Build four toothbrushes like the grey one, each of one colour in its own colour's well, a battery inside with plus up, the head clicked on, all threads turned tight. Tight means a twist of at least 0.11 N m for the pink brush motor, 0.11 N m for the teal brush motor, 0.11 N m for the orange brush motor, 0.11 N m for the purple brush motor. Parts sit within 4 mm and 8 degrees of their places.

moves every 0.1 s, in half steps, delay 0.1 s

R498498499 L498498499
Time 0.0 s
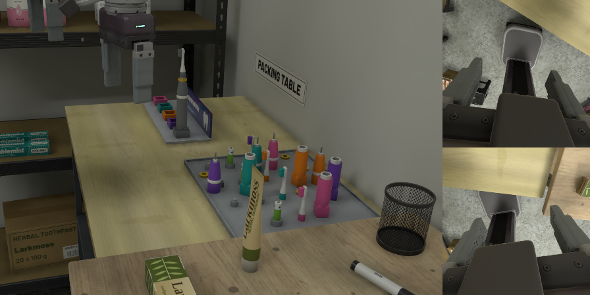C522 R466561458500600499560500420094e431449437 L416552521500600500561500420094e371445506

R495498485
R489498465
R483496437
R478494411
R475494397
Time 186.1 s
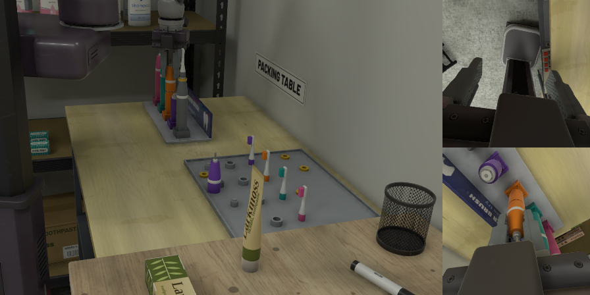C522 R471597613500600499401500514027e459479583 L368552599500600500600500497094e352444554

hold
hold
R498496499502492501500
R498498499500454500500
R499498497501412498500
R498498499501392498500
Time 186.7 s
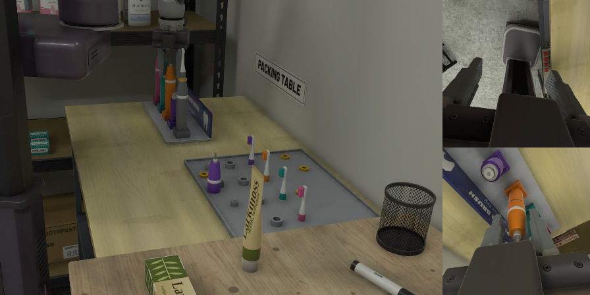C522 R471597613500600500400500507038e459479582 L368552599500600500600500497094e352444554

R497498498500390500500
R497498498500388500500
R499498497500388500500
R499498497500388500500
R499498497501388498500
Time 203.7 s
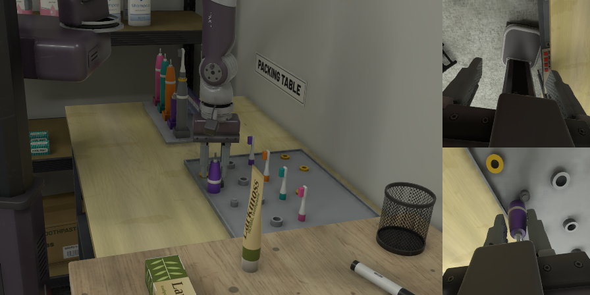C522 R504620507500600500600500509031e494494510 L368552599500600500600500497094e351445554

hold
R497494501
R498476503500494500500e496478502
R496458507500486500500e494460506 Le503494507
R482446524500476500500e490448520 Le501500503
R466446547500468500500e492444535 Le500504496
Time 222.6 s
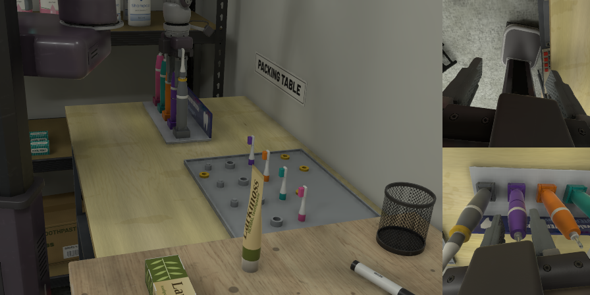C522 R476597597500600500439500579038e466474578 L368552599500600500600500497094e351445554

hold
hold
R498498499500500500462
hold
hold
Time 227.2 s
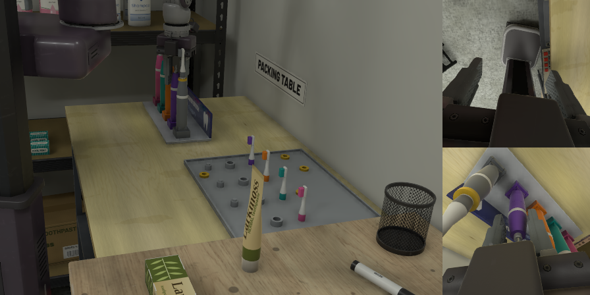C522 R476597597500600500404500528038e466474579 L368552599500600500600500497094e351445554

hold
R498498499500476500500
R498498499500434500500
R499498497500404500500
R498498496500394500500
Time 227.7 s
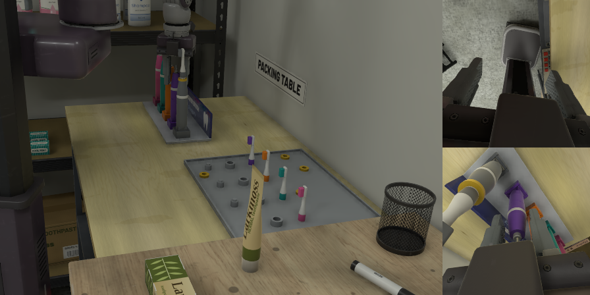C522 R476597597500600500400500506038e466474579 L368552599500600500600500497094e351445554

R498498496500392500500
R498498499500392500500
R498498499500392500500
R498498499500392500500
R499498497500392500500
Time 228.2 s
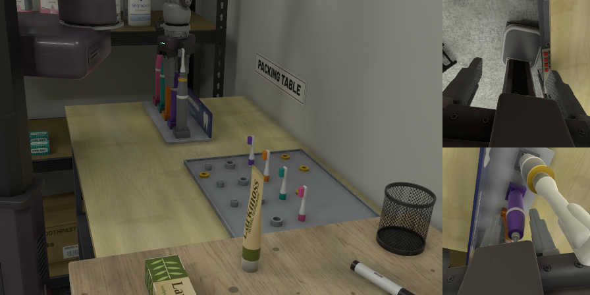C522 R476597597500600500441500419038e466474579 L368552599500600500600500497094e351445554

R499498497500392500500
R499498497501394498500
R498498499501392498500
R498498499500392500500
R498498499500392500500
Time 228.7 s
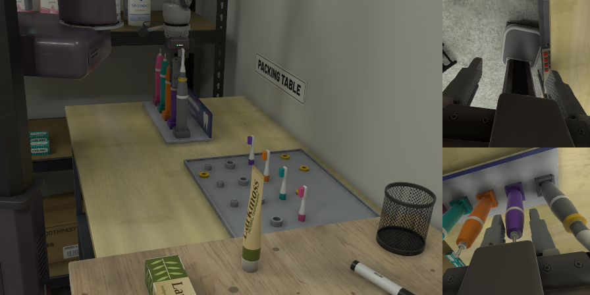C522 R476597597500600500536500407038e466474578 L368552599500600500600500497094e351445554

R499498497500394500500
R499498497498392499500
R498498496498392499500
R497498498501392498500
R498498499501392498500
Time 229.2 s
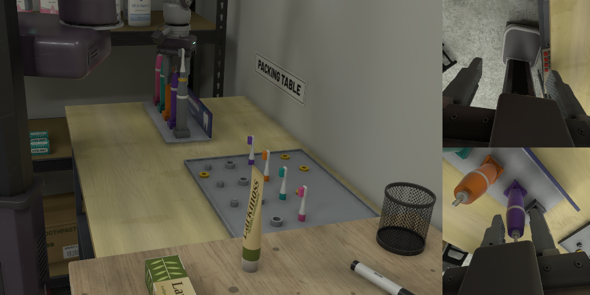C522 R476597597500600499598500480038e466474578 L368552599500600500600500497094e351445554

R499498497500392500500
R499498497500392500500
R499498497500394500500
R498498499501416498500
R498498499501458498500
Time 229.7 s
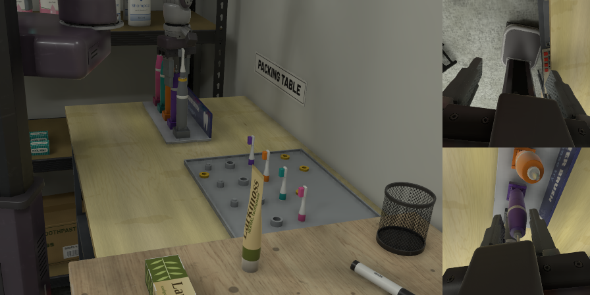C522 R476597597500600500570500572038e466474578 L368552599500600500600500497094e351445554

hold
hold
R498498496500502500462
hold
R499498497
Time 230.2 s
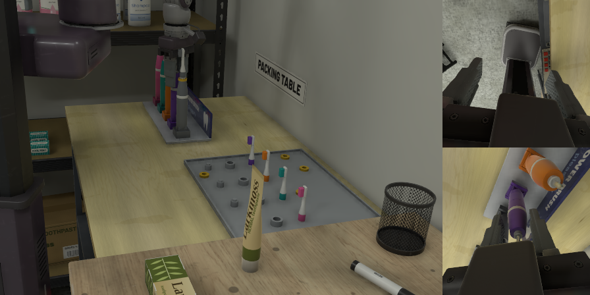C522 R476597597500600500555500583033e466474578 L368552599500600500600500497094e351445554

R499498497500500500500
R498498499500522500500
R498498499500564500500
R499498497500592500500
R499498497500602500500
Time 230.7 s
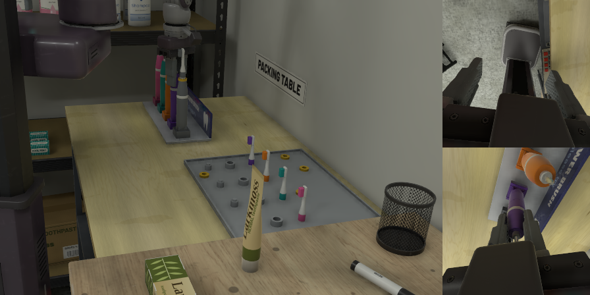C522 R476597597500600500572500569023e466474578 L368552599500600500600500497094e351445554

R499498497500602500500
R499498497500602500500
R499498497500604500500
R499498497500604500500
R499498497498602499500
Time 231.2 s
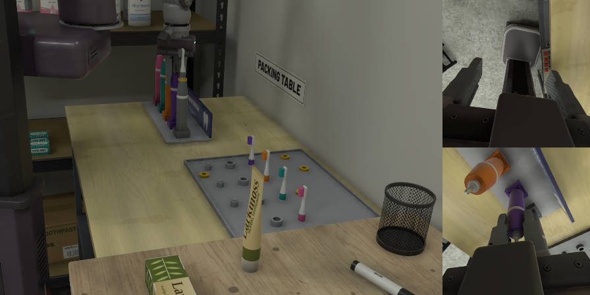C522 R476597597499600500598501481023e466474578 L368552599500600500600500497094e351445554

R499498497498602499500
R500498496500604500500
R500498496500604500500
R500498496498604499500
R499498497498604499500
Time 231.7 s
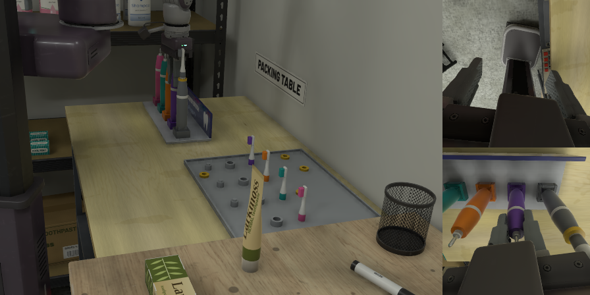C522 R476598597499600501542501409023e466474578 L368552599500600500600500497094e351445554

R499498497500584500500
R499500497500544500500
hold
hold
hold
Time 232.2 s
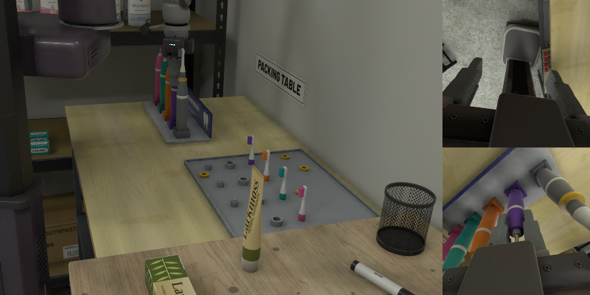C522 R476597597500600500489500401023e466474578 L368552599500600500600500497094e351445554

R500500496500504500517
hold
hold
hold
R498484499
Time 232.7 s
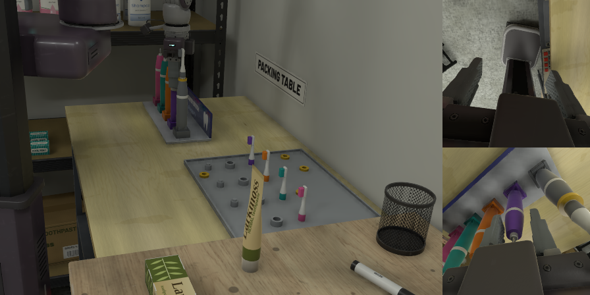C522 R476598597500600500487500401040e466474578 L368552599500600500600500497094e351445554

R498462499
R498436499
R498412499
R497398498
R497392498499498502500
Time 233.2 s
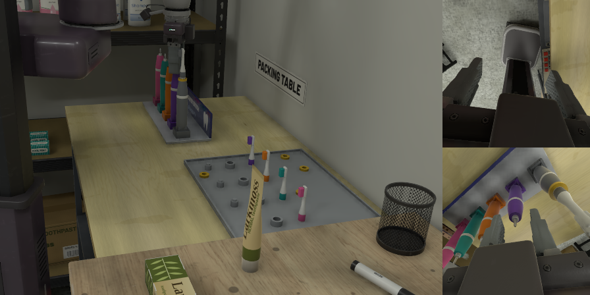C522 R476585597501600500487500401040e462465572 L368552599500600500600500497094e351445554

R511402490
R534424476
R556460460
R572502446500500500500
R581530440
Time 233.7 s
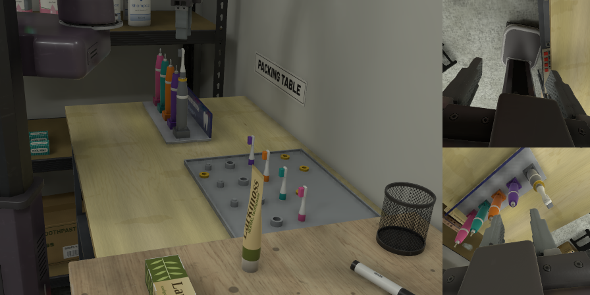C522 R482564592500600500487500401040e459452557 L368552599500600500600500497094e351445554

R583538439
R583538439
R582538438499498497500
R582538438
R581538435
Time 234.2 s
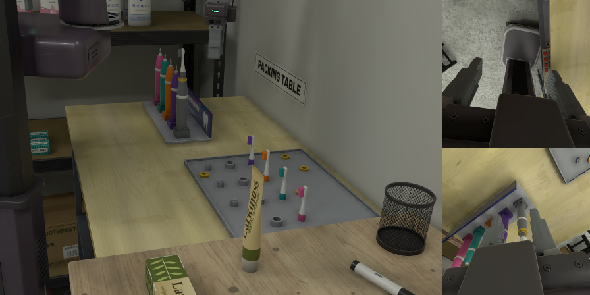C522 R504573577499600501488500401040e474458554 L368552599500600500600500497094e351445554

R583538436498500499495
R582538438
R582538438
R582538438
R580538437
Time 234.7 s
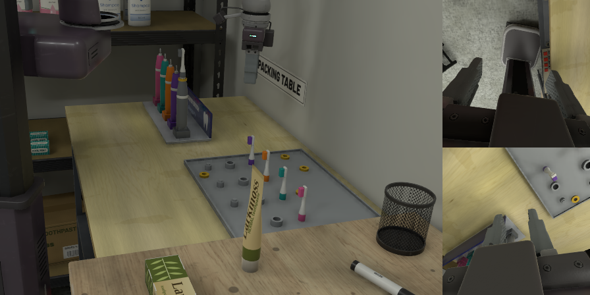C522 R526584561498600500488500401035e491469547 L368552599500600500600500497094e351445554

R579538439499498497500
R581536440
R582538438
R574546443
R564562451
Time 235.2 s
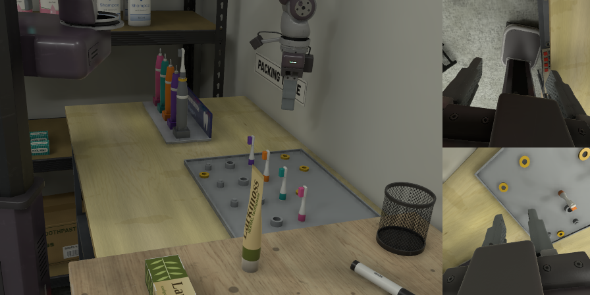C522 R548594546499600500489500401035e505484538 L368552599500600500600500497094e351445554

R546580465
R522594481
R504590493
R498568499
R497542501
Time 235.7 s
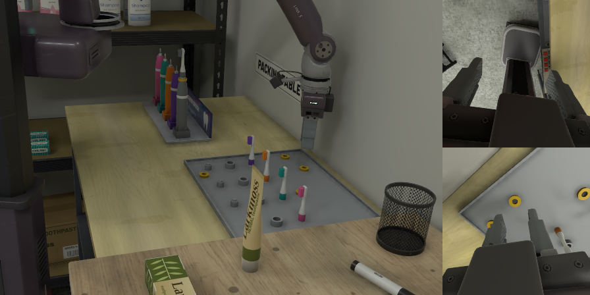C522 R558615538498600500489500401035e514505534 L368552599500600500600500497094e351445554

R497518498499498497500
hold
R498498499
hold
hold
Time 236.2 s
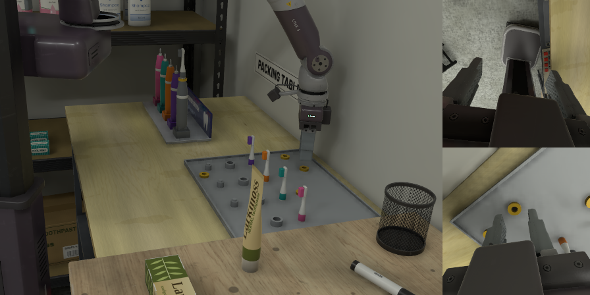C522 R558620538500600500490500401035e514510534 L368552599500600500600500497094e351445554

hold
R499498502
hold
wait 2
R498510499
R498524499
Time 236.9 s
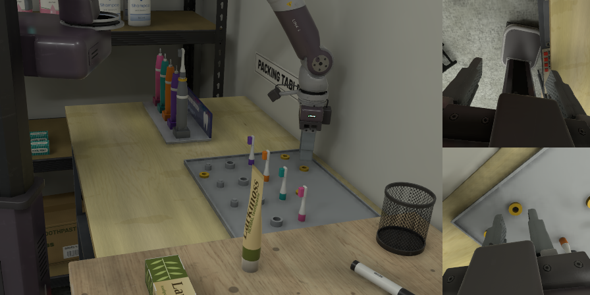C522 R559620538500600500490500401035e514510534 L368552599500600500600500497094e351445554

R497530501
R497530501
R500522500
R498514499
R498506499
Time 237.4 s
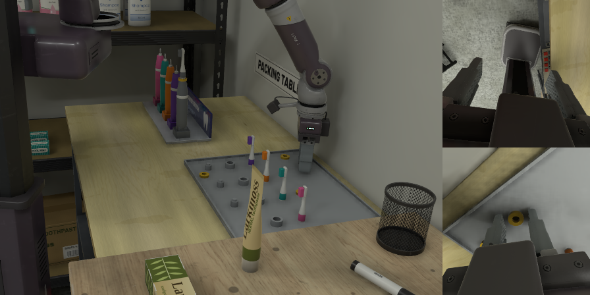C522 R559628539499600500490500401035e515517534 L368552599500600500600500497094e351445554

hold
hold
R497498501500500500465
hold
hold
hold
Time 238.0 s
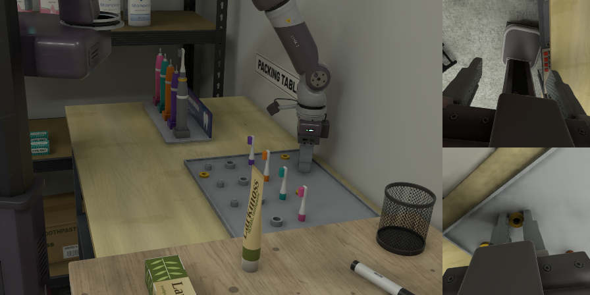C522 R559629539500600500490500401021e515518534 L368552599500600500600500497094e351445554

R496494500
R492478505501498498500
R483460515501496498500
R465450537500494500500
R445450557499494502500
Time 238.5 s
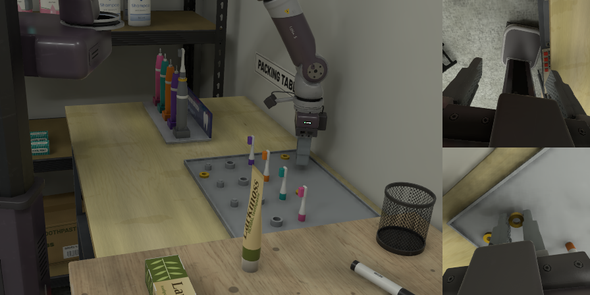C522 R556623541501600500491500400021e514513535 L368552599500600500600500497094e351445554

R433454571499494502500
R430458577501494503500
R430462574501494503500
R429464575502492501500
R429464575502492501500
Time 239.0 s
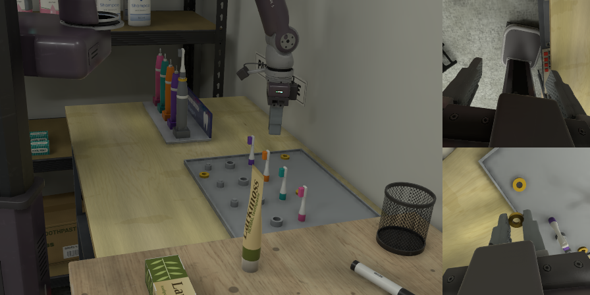C522 R539612560501600499497499400021e507496548 L368552599500600500600500497094e351445554

R429462575501492503500
R429462575501492503500
R427464577502494501500
R429464575502494501500
R429464575502492501500
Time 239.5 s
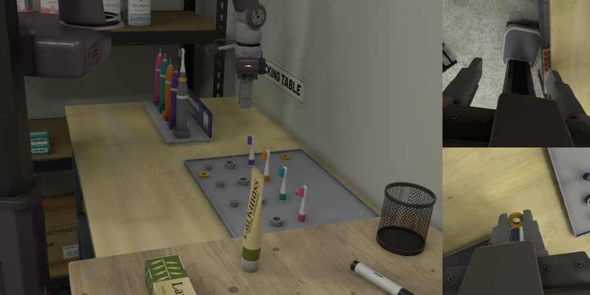C522 R520603580501600500504500400021e495485562 L368552599500600500600500497094e351445554

R429464575501492503500
R429464575501492503500
R429462578502492501500
R427462577502492501500
R427462574501494503500
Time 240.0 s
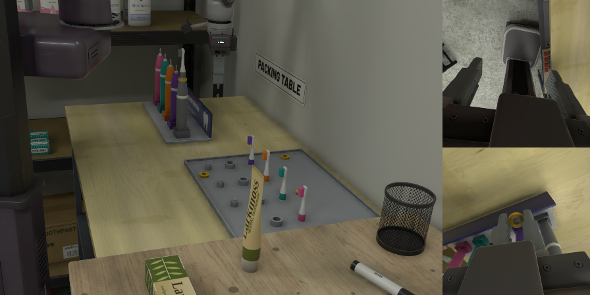C522 R502594601501600500512500401021e480477573 L368552599500600500600500497094e351445554

R427462574501494503500
R426462576502492501500
R426464576502492501500
R429464575501492503500
R429464575499492502500
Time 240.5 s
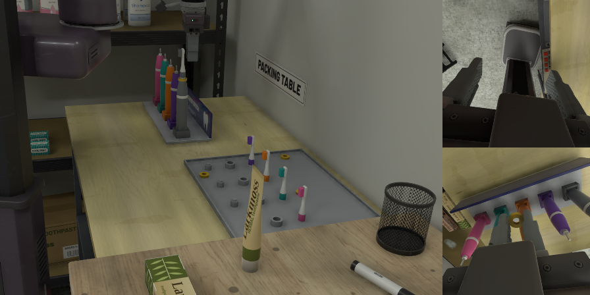C522 R483584620501600500518500402021e466473581 L368552599500600500600500497094e351445554

R427464577502494501500
R427468574502494501500
R427478574501492503500
R432492570501492503500
R452514550502492501500
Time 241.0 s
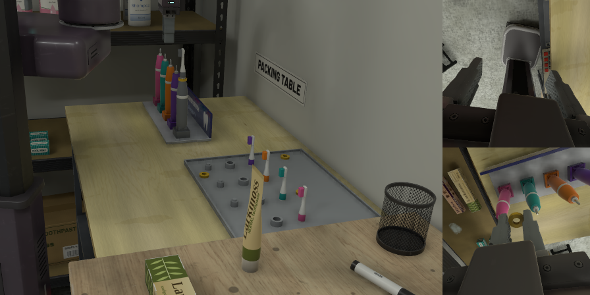C522 R465577641500600499525499403021e454475588 L368552599500600500600500497094e351445554

R476530523502494501500
R493522507
R498508499
hold
hold
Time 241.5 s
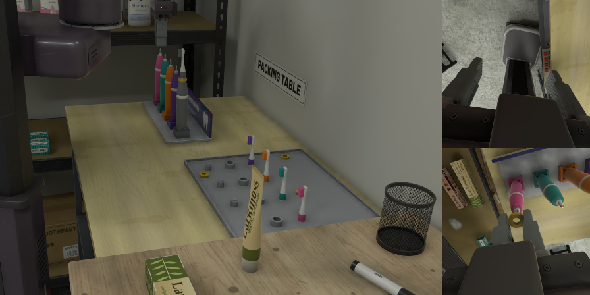C522 R460582646500600500528500404021e451480593 L368552599500600500600500497094e351445554

hold
hold
R498500499
R499504497
R499508497
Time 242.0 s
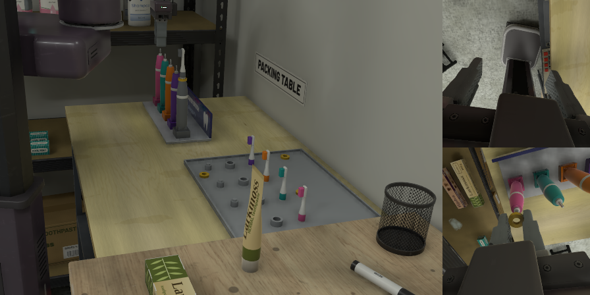C522 R460582646500600500528500404021e451481593 L368552599500600500600500497094e351445554

R499512497
R499516497
R499518497
R499518497
R498516499
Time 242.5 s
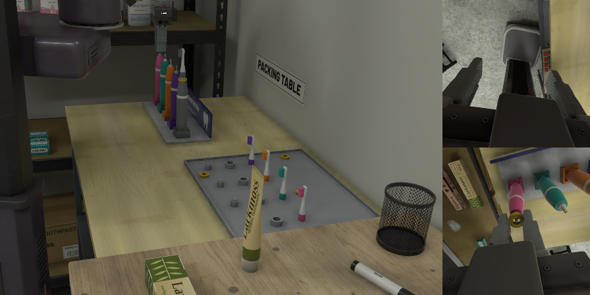C522 R460586646500600500528500404021e451483595 L368552599500600500600500497094e351445554

R499514497
R499510497
R499506497
hold
hold
R499500497500500500514
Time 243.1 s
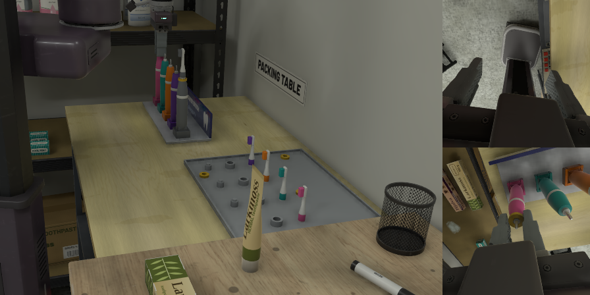C522 R460589646500600500528500404021e451485596 L368552599500600500600500497094e351445554

hold
hold
hold
R498484499
R498460499
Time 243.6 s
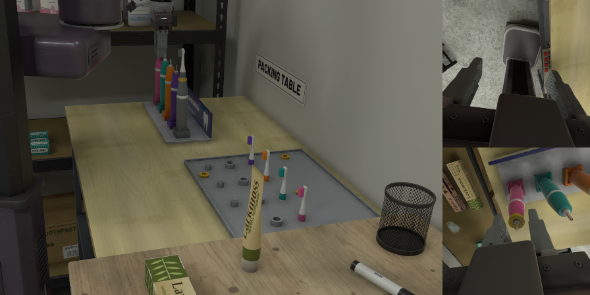C522 R460590646500600500528500404035e451486596 L368552599500600500600500497094e351445554

R506440487
R518428469500498500500
R533444445
R548482424
R558514412498500499500
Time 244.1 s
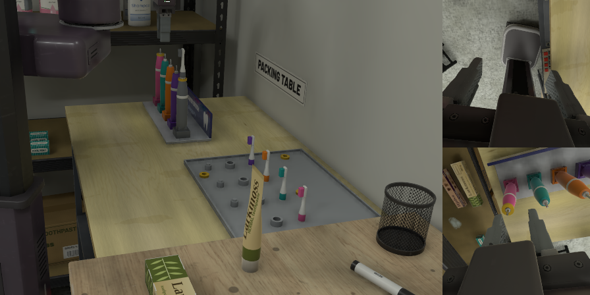C522 R464576640500600501529501404035e452474588 L368552599500600500600500497094e351445554

R561524408
R561524408
R561522408
R559522407499500497500e544488471 Le500502500
R559522407
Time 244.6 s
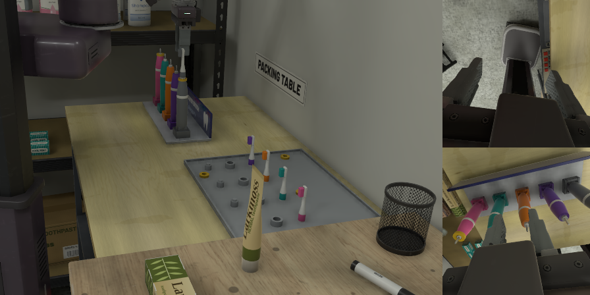C522 R480582616499600500529500404035e462469578 L368552599500600500600500497094e351445554

R559522407
R562524406
R562524406498498499500
R560524405
R559522407
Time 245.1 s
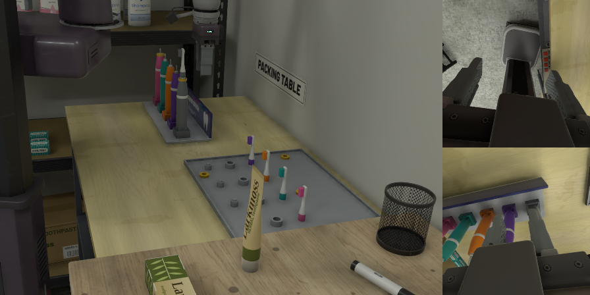C522 R496588592499600500530501405035e476469569 L368552599500600500600500497094e351445554

R559522407
R558524404
R560524405
R560524405
R559522407498500496500
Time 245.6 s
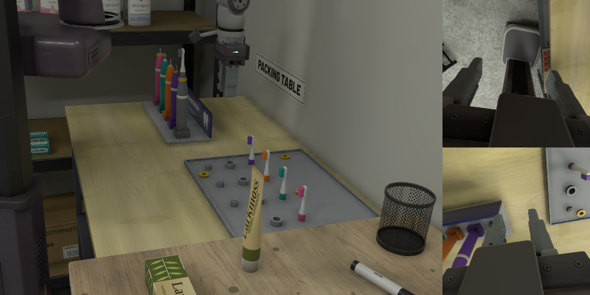C522 R512595568499600501530501405035e490473555 L368552599500600500600500497094e351445554

R559522407
R559522407
R559524407498498499500
R559524407
R559524407
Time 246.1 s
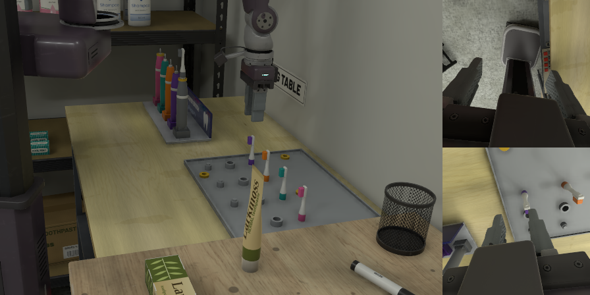C522 R526600547499600500530501405035e501480539 L368552599500600500600500497094e351445554

R559524407
R561522408
R559522407
R556530412
R551542419499498497500
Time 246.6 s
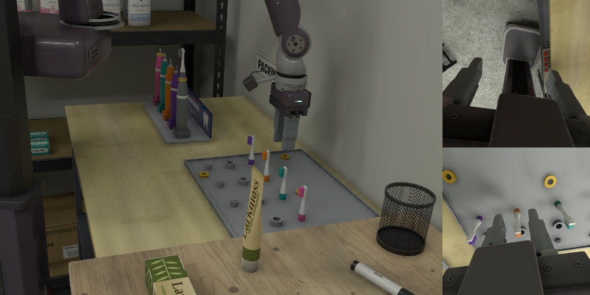C522 R542607522499600500531501405035e508491522 L368552599500600500600500497094e351445554

R539550439
R520552468
R506538490
R499518497
hold
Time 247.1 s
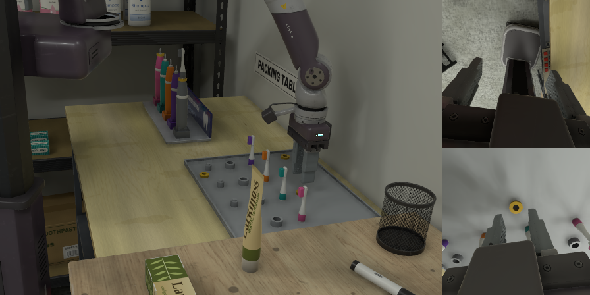C522 R552619507499600501532501405035e512506514 L368552598500600500600500497094e351445554

hold
R499498502
hold
hold
R499498502
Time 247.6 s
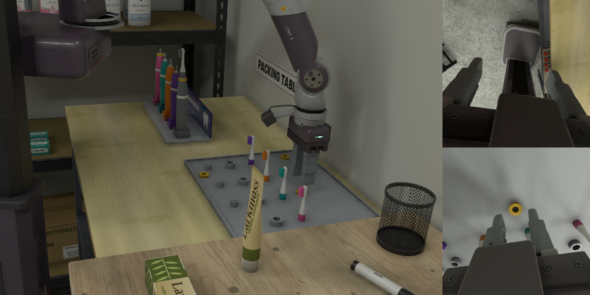C522 R553620507500600500532500405035e513507514 L368552599500600500600500497094e351445554

hold
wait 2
R499510502
R499522502
R497530501
R497530501
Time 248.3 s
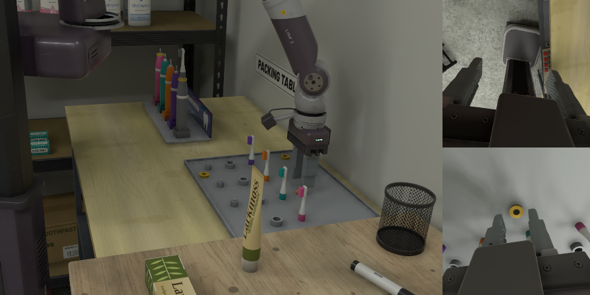C522 R553623507500600500532500405035e513509514 L368552599500600500600500497094e351445554

R498524499
R498514499
R497506501
hold
hold
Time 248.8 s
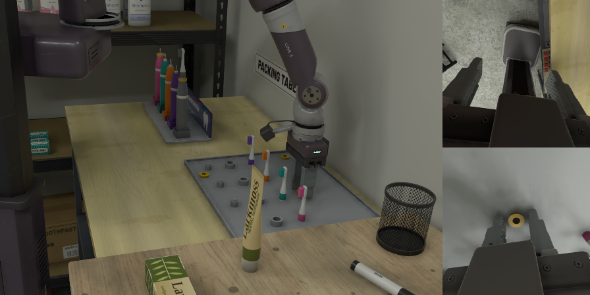C522 R553629507500600500532500405035e514514514 L368552599500600500600500497094e351445554

R500498500500500500465
hold
hold
hold
R497494501
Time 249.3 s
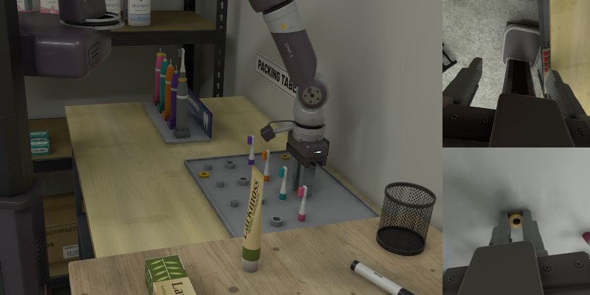C522 R553629508500600500532500405020e514515514 L368552599500600500600500497094e351445554

R497474501
R496450502
R491424511
R481412526
R463426550
